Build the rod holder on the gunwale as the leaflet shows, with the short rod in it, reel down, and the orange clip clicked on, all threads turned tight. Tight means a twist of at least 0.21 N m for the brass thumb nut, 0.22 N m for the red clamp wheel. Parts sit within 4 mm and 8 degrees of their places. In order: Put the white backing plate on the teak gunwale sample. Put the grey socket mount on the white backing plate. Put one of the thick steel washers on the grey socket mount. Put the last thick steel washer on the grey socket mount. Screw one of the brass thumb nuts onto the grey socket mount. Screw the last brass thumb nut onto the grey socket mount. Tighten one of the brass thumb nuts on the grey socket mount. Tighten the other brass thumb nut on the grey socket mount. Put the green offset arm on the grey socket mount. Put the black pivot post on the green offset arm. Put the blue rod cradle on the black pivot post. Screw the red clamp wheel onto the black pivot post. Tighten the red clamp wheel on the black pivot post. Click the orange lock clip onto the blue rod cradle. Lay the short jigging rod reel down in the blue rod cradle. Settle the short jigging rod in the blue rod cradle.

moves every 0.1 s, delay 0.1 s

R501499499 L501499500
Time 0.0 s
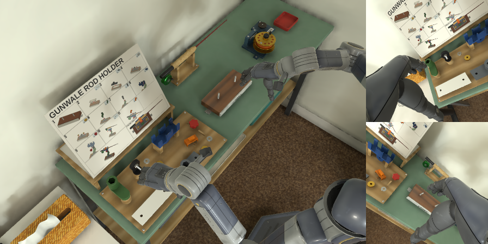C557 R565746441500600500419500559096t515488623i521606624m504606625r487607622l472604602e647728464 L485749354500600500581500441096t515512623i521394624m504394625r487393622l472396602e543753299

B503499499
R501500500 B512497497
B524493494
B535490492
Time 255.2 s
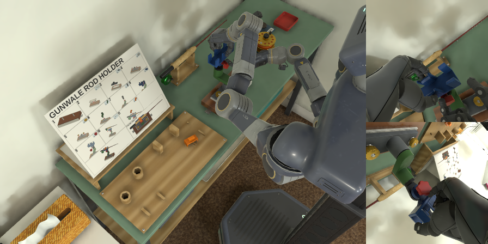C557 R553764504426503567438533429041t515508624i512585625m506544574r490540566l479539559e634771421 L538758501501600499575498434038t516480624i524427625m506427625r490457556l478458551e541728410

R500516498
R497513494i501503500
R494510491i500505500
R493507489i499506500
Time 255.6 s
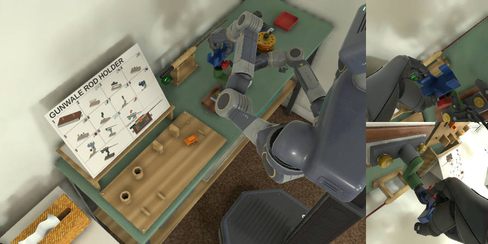C557 R555771505426504567438534429037t515508624i517578626m506544574r490540566l479539559e634771419 L538758502501600499575498434038t515480624i524427625m506427625r490457556l478458551e540728410

R491503487i499509500
R489498486i498511500 Lt504468490i498515497
R488491487i498512500
R490486488i496513499e498499499
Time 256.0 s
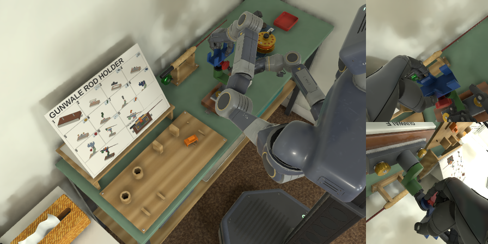C557 R552774502427504568438535430037t515508624i519578626m506544574r490540566l479539559e634770416 L538758502501600498575498434038t514480624i523427625m506427625r490457556l478458551e540728410

R492480490i494511499
R498483497i494503499
R502486502i496498500
R506489506i498496500
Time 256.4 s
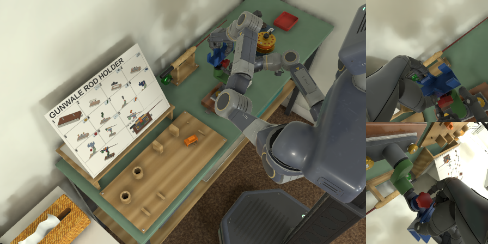C557 R549767499426504567438535430045t515508624i514593625m506544574r490540566l479539559e633770417 L538758501501600499575499434038t516480624i523427626m506427625r490457556l478458551e540728410

R508492509i501494500
R509495509i502493500
R506498506i503491501
R503501503i503491501
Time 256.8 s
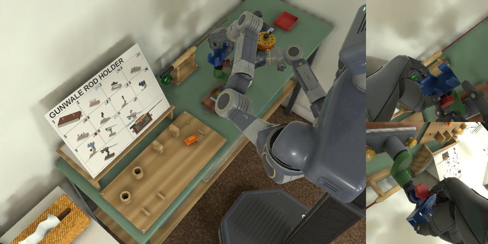C557 R552764502426504567438534429044t515508624i512591624m506544574r490540566l479539559e634771420 L538758502501600499575499434038t517480624i523427626m506427625r490457556l478458551e540728410

R502502501i504491501
hold
Ri504494501
hold
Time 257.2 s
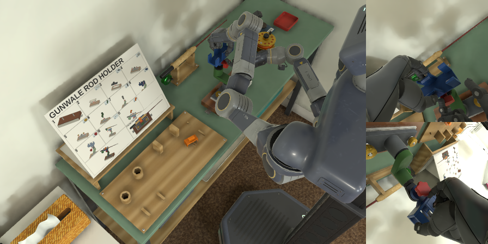C557 R552764502426504567438534429040t515508624i514583625m506544574r490540566l479539559e634771420 L538758502501600499575499434038t517480624i523427626m506427625r490457556l478458551e540728410

R502502500i503498501
R503503502
R504504503i503501500
R504505504 Lt500469490i499516496
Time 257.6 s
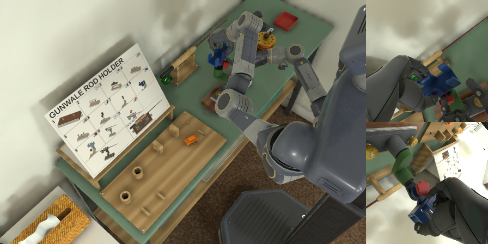C557 R553764503426504567438534429039t515508624i515581626m506544574r490540566l479539559e634771420 L538758501501600499575498434038t517480624i523427626m506427625r490457556l478458551e540728410

R503505503i502503500
R503505501i501505500
R502506500i501506500
R502506500
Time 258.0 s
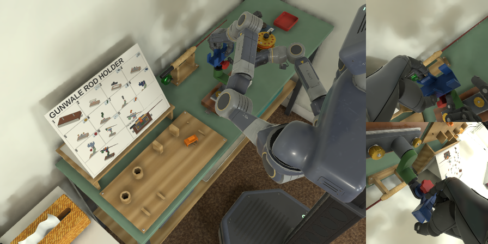C557 R554765505426504567438534429039t515508624i516581626m506544574r490540566l479539559e634771421 L538758502501600499575499434038t515480624i524427626m506426625r490457556l478458551e540728410

R501506499i500506500
R500507499i500506500
R500507498
R499507497i500506500 Lt504469490m499515495
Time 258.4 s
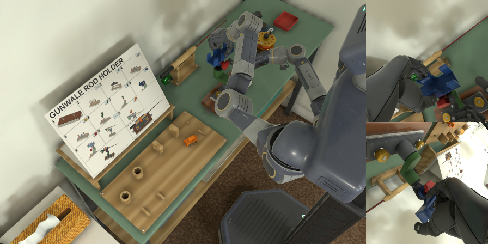C557 R555768506426504567438534429040t515508624i516583626m506544574r490540566l479539559e634771421 L538758502501600499575499434038t514480624i524427626m506426625r490457556l478458551e540728410

R498506496i500506499
R497506495i499507499
R497506495
R497506494
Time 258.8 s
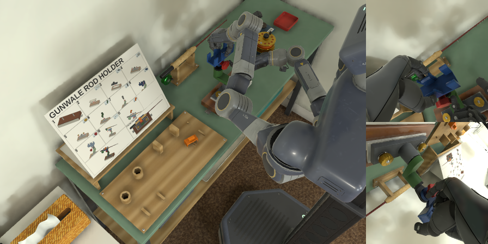C557 R555770506426504567438534430040t515508624i516583625m506544574r490540566l479539559e633771420 L538758502501600499575499434038t514480624i524427626m506426625r490457556l478458551e540728410

R496505493i499508500
R495504493
R494503492i499509499 Lt505469490
R494503491i498509499
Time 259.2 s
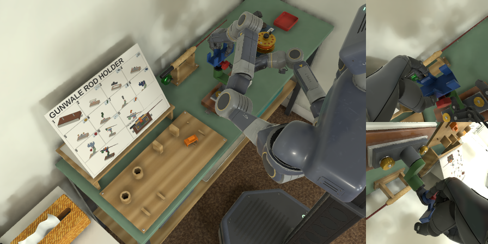C557 R555773505426504568438535430040t515508624i516584626m506544574r490540566l479539559e633771418 L538758502501600499575498434038t514480624i524427626m506426625r490457556l478458551e540728410

R494501491
R493500490i497509499
R493499490
R494498490i496508499
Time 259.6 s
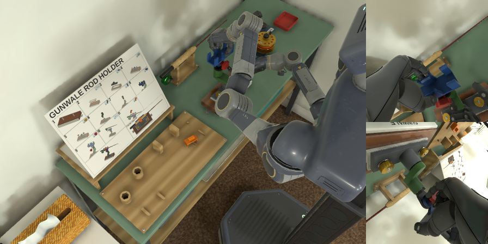C557 R553774503426504568438535430041t515508624i517585626m506544574r490540566l479539559e633770416 L538758502501600499575498434038t514480624i524427626m506427625r490457556l478458551e540728410

R494496491
R494494491i495506499
R495495492i495502499
R496496494i497498500
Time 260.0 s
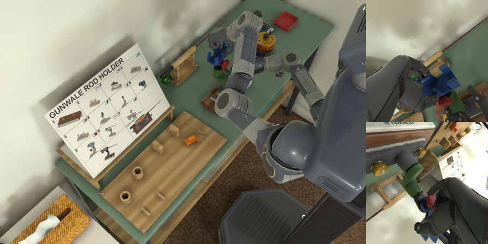C557 R551773501426504567438535430045t515508624i515593625m506544574r490540566l479539559e633770416 L538757502501600499575499434038t516480624i524427626m506427625r490457556l478458551e540728410

R497495495i498496500
R498495496i500494500
R498494497i500493500
R499494497i500493500
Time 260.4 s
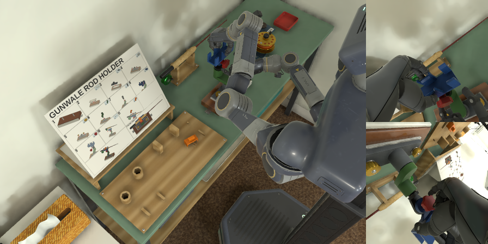C557 R549772499426504567438535429044t515508624i513591625m506544574r490540566l479539559e633770415 L538757502501600499575499434038t517479624i524426626m506427625r490457556l478458551e540728410

R499493498i500493501
R500493498i501493501
R500493499i501493501
R500494500i501492500
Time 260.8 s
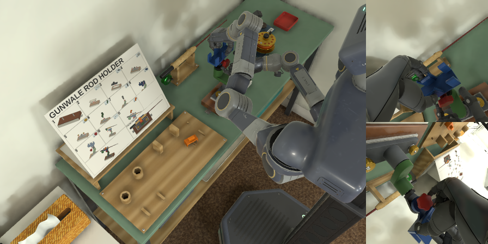C557 R549769498426504567438535429043t515508624i514589625m506544574r490540566l479539559e633770415 L538757502501600499575499434038t517479624i524426626m506427625r490457556l478458551e540728410

R501494501
R502494501i501492500
R503493502i501492500 Lt501469491i498517496m500514495
R503494503
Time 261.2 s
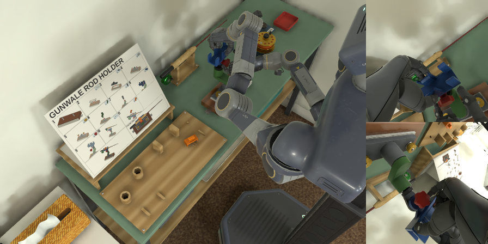C557 R548767498426504567438534429042t515508624i514587625m506544574r490540566l479539559e634770416 L538757502501600499575499434038t517479624i524426626m506427625r490457556l478458551e540728410

R504495504i500491500
R505496505i501490500
R505497504 Lt500469490
R504498503i501496500
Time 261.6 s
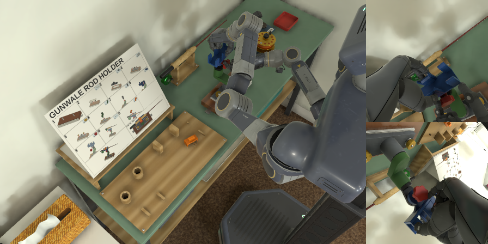C557 R550765500426504567438534429040t515508624i514583625m506544574r490540566l479539559e634771418 L538758502501600499575498434038t517480624i523426626m506427625r490457556l478458551e540728410

R504499504
R505499505i502497501
R506500505
R506501505i502496501 Lt499469490
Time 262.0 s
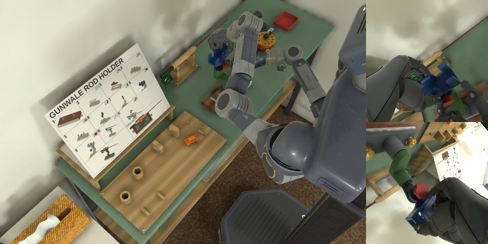C557 R551764502426504567438534429041t515508624i514585625m506544574r490540566l479539559e634771420 L538758502501600499575499434038t517480624i523426626m506427625r490457556l478458551e541728410

R505503505i502495500
R505504505
R506505506i504494500
R506506506i505492501
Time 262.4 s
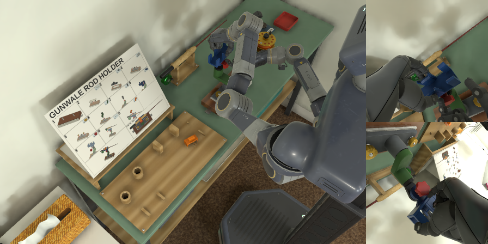C557 R552764503425503566438533429042t515508624i513588625m506544574r490540566l479539559e634771421 L539758501501600499575499434038t517480624i523426626m506427625r490457556l478458551e541728410

R500499499500500500500 L500499499t497469490
R499498498500500499500i506490501
hold
hold
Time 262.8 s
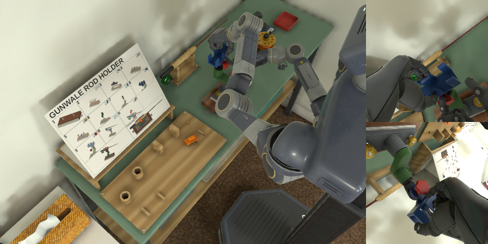C557 R552763503425503566438532428040t515508624i516582626m506544574r490540566l479539559e634771421 L539758502501600499575499434038t516480624i523426626m506427625r490457556l478458551e541728410

R501501499501500499500i501500500
R500500498i500503500
R501499498t500501500i498501499
R507498497501500499500t500502500i498500499
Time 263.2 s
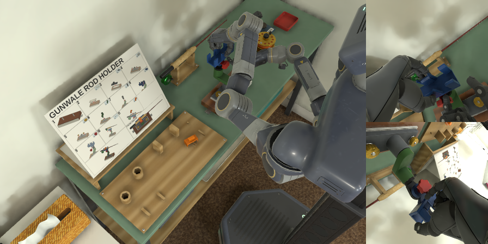C557 R553764504426504567438534429038t515508624i518579626m506544574r490540566l479539559e634771421 L538758502501600499575499434038t513479624i523427626m506426625r490457556l478458551e540728410

R514498495t500506500i498495499m500500499r500500499l500500499 Lt503470491m500516495
R510501492497501502500t501512499i500490499m500500497r500500497l500500497
R501504489491501507500t500502500i499503501m500500501r500500501l500500501
R494508487488501510500i499507501m500500501
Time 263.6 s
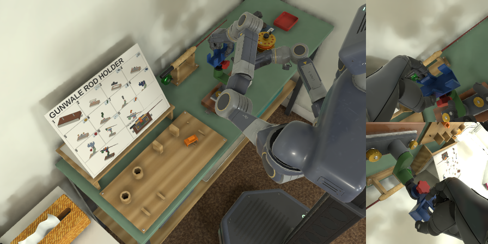C557 R557764502426504567438532429030t515514624i516574625m506544573r490540565l478539558e633771417 L539758502501600499575499434038t513479624i523427626m507426625r490457556l478458551e540728410

R491510487487501511500r500500502l500500502
R489510486487500511500
R490510486487500511500 Lt504470491
R490509488487501511500l501500500
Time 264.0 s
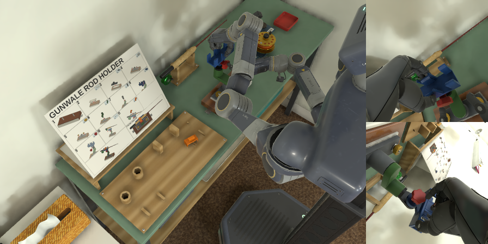C557 R553768497426506567434507426034t515513625i515581626m506543574r490540566l478539560e632770412 L538758502501600499575499434038t513479624i523427626m507426625r490457556l478458551e540728410

R490508491488501510500
R489505497493500507500
R487503504
R490501505
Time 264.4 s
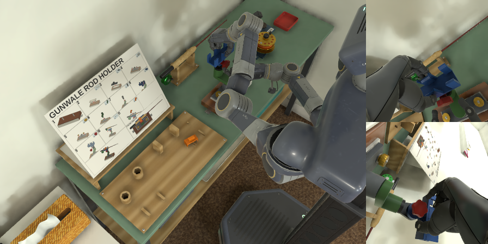C557 R548772494426506566433485427035t515512624i515581626m506544574r490540566l479539560e632769410 L538758502501600499575499434038t514479624i523427626m507426625r490457556l478458551e540728410

hold
hold
hold
hold
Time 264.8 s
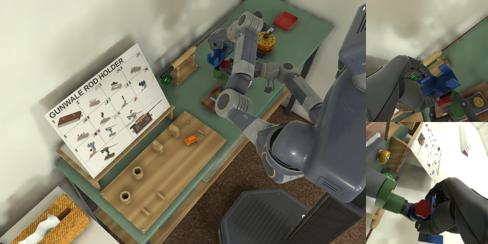C557 R545772495425506566434485427035t515512624i515581626m506544574r490540566l479539560e633770413 L539758502501600499575499434038t514479624i523427626m507426625r490457556l478458551e540728410

R501500499503500497500t500503500i500498500 Lt504469491
R501501500505500496500t500511500i500489500 Lt505465488i498519495m499517494
R501500500504500497500t500512500i500488500
Rt500511500i500487500 Lt504464487m499518493
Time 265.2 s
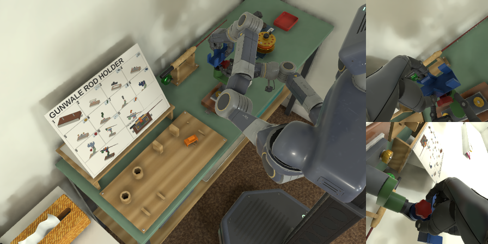C557 R546772495426506566433490426030t515516625i515578626m506543574r490540566l479539560e633770413 L538758502501600499575499434038t515479624i523427626m507426625r490457556l478458551e540728410

Rt500510500i500493500
R500499498501500499500t500505499i501491498
R500499498509499493500t501519494i503478493m500500497r500500497l500500498 L501501498
R500499498517498485500t503532488i506466486 L501503499
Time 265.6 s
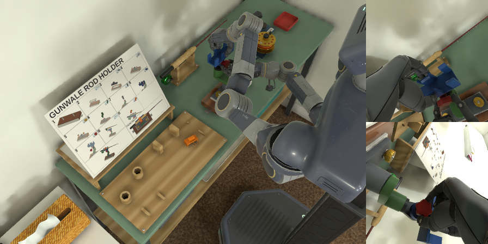C557 R546773496426506567433495426020t515522625i515570626m506543574r490540566l479539560e633770413 L538758502501600499575499434038t516479624i523427626m507426625r490457556l478458551e540728410

R500499499522498480500t502536486i506465485m500500497r500500497l501500497 L500503499
R500499499526498477500t501538485i507464484m500500497r500500497
R500500498527498476500i507463484m500500497r500500497l501501498
R501500499525498477500t499536486m500500497r500500497l500500498
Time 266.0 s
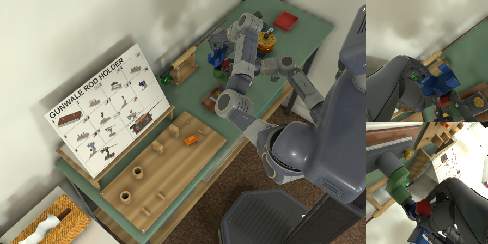C557 R546772495425505566441541430018t518524624i515569625m507544570r490540562l479539556e635770415 L538759502501600499575499434038t516479624i523427626m507427625r490457556l478458551e541728410

R501499499522498480500m500500497r500500497l500500498
R501499499519499483500 L500503498
R501499499512500489500m500500497r500501497l500501498
hold
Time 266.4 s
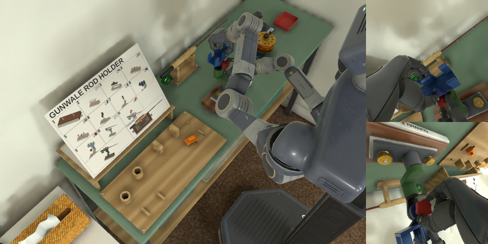C557 R546773495425505566459575448018t516524624i514570626m507544566r490540559l479540554e636770416 L539759502501600499575499434038t516479624i523427626m507427625r490457556l478458551e541728410

R501499499494500505500
R501499499486501513500m500501498r500501499l500501498
R501499499480501518500
R500498498477501520500
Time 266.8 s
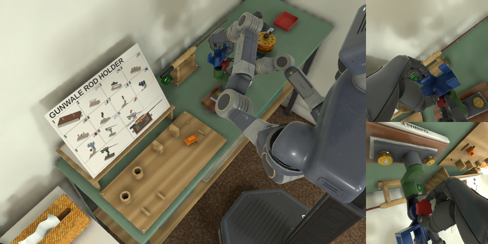C557 R546773496426506566451563439018t514524624i515570626m507544564r490541557l478541552e635770415 L539759502501600499575499434038t516479624i523427626m507427625r490457556l478458551e541728410

R500498498477502521500r499501499e494499496
R500498498477502522500
R500498499477502522500
R501498498477502521500
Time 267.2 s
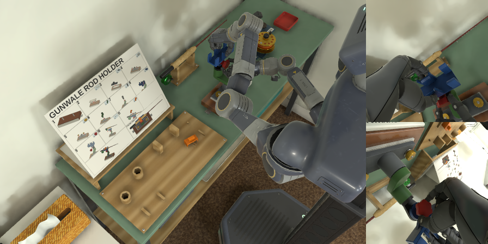C557 R546773496425506566436519426018t513524624i515570626m507545563r490542556l478541551e633770414 L539759502501600499575499434038t516479624i523427626m507427625r490457556l478458551e541728410

R501498499477502521500
R500498499477502522500t506536486r500501499
R501497499477502521500
R501497499478502520500
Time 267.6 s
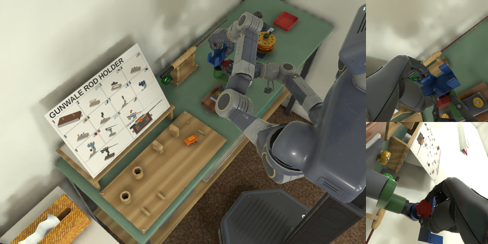C557 R546773496425506566434477428018t511524624i516569626m507545563r490542556l478541551e633770413 L539759502501600499575499434038t516479624i523427626m507427625r490457556l478458551e541728410

R501498499479502520500
R501498499480502519500t509536486
R501497499481502518500
R501497499481502517500t513537486e497499496
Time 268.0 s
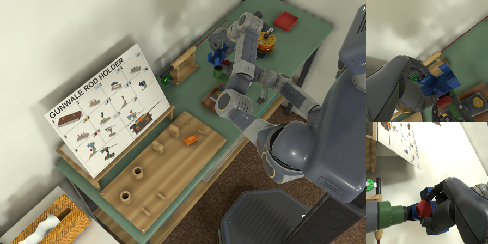C557 R546773495425506566448434446018t508524624i517568626m507545563r490543556l478541551e633770412 L539759502501600499575499434038t516479624i524427626m507427625r490457556l478458551e541728410

R501498499482502516500
R502498499484502515500t517538486i504466485
R502498499485502513500
R502498500487502511500t520538485
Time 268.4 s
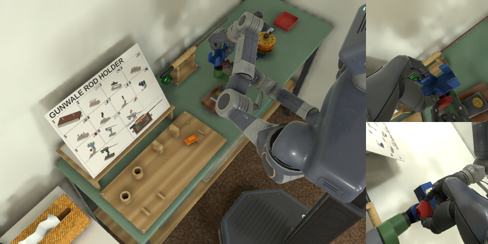C557 R545773495425506565464413466018t506523624i517567625m507545563r490543556l478541551e632769411 L539759502501600500575499434038t517479624i524427626m507427625r490457556l478458551e541728410

R502498500489502510500 L498503496t501464487m498517494
R502499500492502508500
R501499499495502504500t522539485
hold
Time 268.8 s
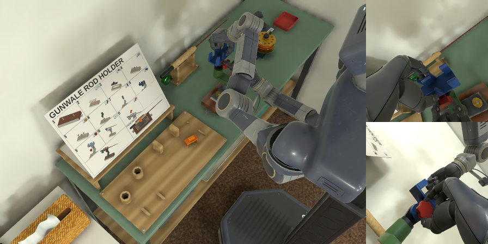C557 R545773495425505566475406478018t506523624i517567625m507545563r490543556l478541551e632769410 L539759502501600500575499434038t517479624i523427626m506427625r490457556l478458551e541728410

hold
Rt523539484 L500499498500500500500
hold
hold
